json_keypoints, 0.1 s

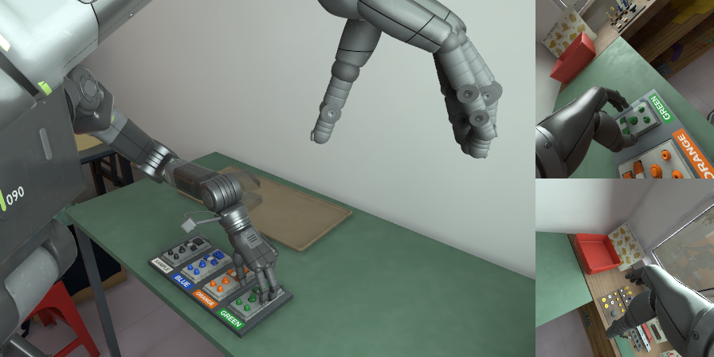R 580 -180 535, 0 -1 -100, 100 0 0, 96, tips 15 -12 123, 21 106 124, 4 106 125, -13 107 122, -28 104 102. L 380 164 45, 1 -1 -100, -79 61 -2, 52, tips 16 -13 124, 24 -80 125, 7 -80 125, -10 -43 56, -22 -41 51. Base. Camera 529 -522 661, -14 88 -45, 99 14 -3
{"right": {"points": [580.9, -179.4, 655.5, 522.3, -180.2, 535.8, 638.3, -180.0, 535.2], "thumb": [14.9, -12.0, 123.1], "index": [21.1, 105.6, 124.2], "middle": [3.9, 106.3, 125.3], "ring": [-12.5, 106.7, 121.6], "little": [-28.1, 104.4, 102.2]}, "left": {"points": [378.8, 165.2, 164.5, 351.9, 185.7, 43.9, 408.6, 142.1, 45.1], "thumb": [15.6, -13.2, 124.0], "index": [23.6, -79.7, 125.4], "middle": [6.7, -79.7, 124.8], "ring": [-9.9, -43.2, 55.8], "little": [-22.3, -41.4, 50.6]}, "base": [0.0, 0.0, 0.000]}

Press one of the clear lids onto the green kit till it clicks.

{"right": {"points": [580.9, -179.2, 655.2, 522.4, -180.0, 535.4, 638.4, -179.8, 535.0]}, "left": {"points": [379.1, 165.7, 163.6, 357.8, 182.1, 43.2, 403.2, 147.0, 44.1], "thumb": [16.1, -24.2, 122.0], "index": [23.1, -73.2, 124.8], "middle": [6.2, -73.7, 123.8], "ring": [-10.4, -42.6, 56.0], "little": [-22.1, -41.4, 50.5]}, "base": [-0.2, 0.0, 0.000]}
